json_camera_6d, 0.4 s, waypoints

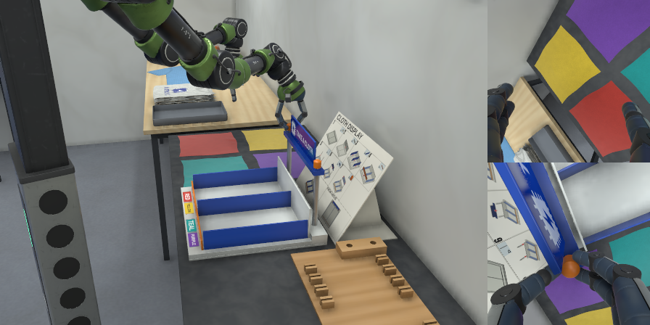R 157 -127 1617, 2 92 40, -99 -4 12, 11, tips 0 -15 145, 12 13 146, -12 13 146. L 4 -307 1918, 35 63 69, -57 73 -38, 126, tips 0 75 145, 12 -74 147, -12 -74 147. Base. Camera 795, -2 -91 -41
{"right": {"position": [0.157, -0.127, 1.617], "rotation": [-0.129, 0.401, -0.907, -0.991, -0.037, 0.125], "gripper": 0.011, "thumb": [0.000, -0.015, 0.145], "index": [0.012, 0.013, 0.146], "middle": [-0.012, 0.013, 0.146]}, "left": {"position": [0.004, -0.307, 1.918], "rotation": [0.739, 0.260, -0.621, -0.572, 0.728, -0.377], "gripper": 0.126, "thumb": [0.000, 0.075, 0.145], "index": [0.012, -0.074, 0.147], "middle": [-0.012, -0.074, 0.147]}, "base": [0.000, 0.000, 0.000]}

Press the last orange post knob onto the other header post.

{"right": {"position": [0.157, -0.122, 1.619], "rotation": [-0.129, 0.401, -0.907, -0.991, -0.037, 0.125], "gripper": 0.000, "thumb": [0.000, 0.000, 0.139], "index": [0.012, -0.001, 0.140], "middle": [-0.012, 0.001, 0.141]}, "left": {"position": [0.004, -0.307, 1.918], "rotation": [0.739, 0.260, -0.621, -0.572, 0.728, -0.376], "gripper": 0.126, "thumb": [0.000, 0.075, 0.145], "index": [0.012, -0.074, 0.147], "middle": [-0.012, -0.074, 0.147]}, "base": [0.000, 0.000, 0.000]}
